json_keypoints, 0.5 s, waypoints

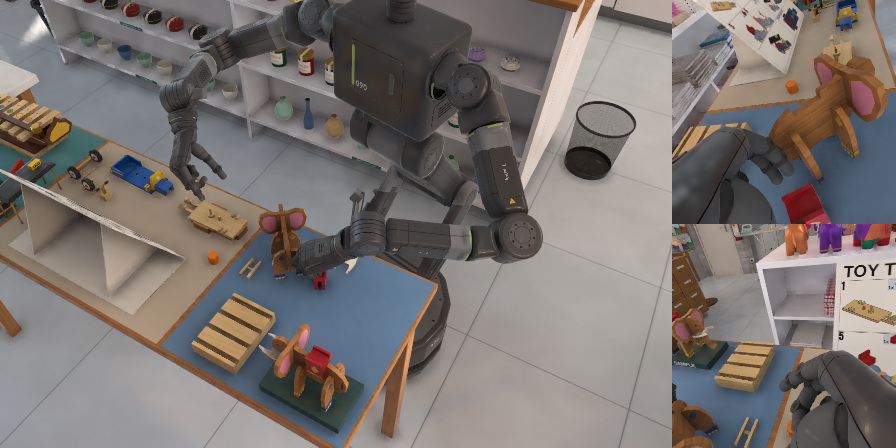R 465 -164 190, -15 69 -70, 98 21 0, 45, tips 14 7 127, 20 90 128, 5 45 101, -10 40 66, -21 39 60. L 410 126 84, -19 -18 -97, -67 74 -1, 43, tips 14 -18 125, 24 -75 125, 7 -75 126, -10 -40 66, -21 -39 60. Base. Camera 994 720 1149, -49 -45 -74, -67 74 0
{"right": {"points": [483.1, -246.9, 274.6, 432.8, -170.7, 190.2, 496.7, -156.8, 190.0], "thumb": [14.5, 7.1, 126.8], "index": [20.3, 89.9, 127.7], "middle": [5.0, 45.1, 101.3], "ring": [-9.6, 40.4, 65.8], "little": [-21.0, 38.8, 59.8]}, "left": {"points": [432.8, 147.2, 199.4, 389.2, 148.9, 83.3, 431.2, 102.5, 83.7], "thumb": [14.5, -17.8, 124.8], "index": [23.8, -75.4, 125.5], "middle": [6.6, -75.4, 125.9], "ring": [-10.0, -40.2, 65.9], "little": [-21.5, -38.9, 59.8]}, "base": [0.0, 0.0, 0.000]}

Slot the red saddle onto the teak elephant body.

{"right": {"points": [483.1, -246.9, 274.7, 419.6, -173.6, 190.3, 509.9, -154.0, 190.0], "thumb": [14.6, -12.1, 123.3], "index": [15.5, 106.1, 123.9], "middle": [6.1, 43.7, 74.1], "little": [-20.8, 38.7, 59.8]}, "left": {"points": [432.8, 147.2, 199.3, 389.2, 148.8, 83.2, 431.2, 102.5, 83.6], "thumb": [14.6, -17.8, 124.8], "index": [23.7, -75.5, 125.5], "middle": [6.6, -75.5, 125.9], "ring": [-10.1, -40.8, 65.7], "little": [-21.4, -39.5, 59.3]}}
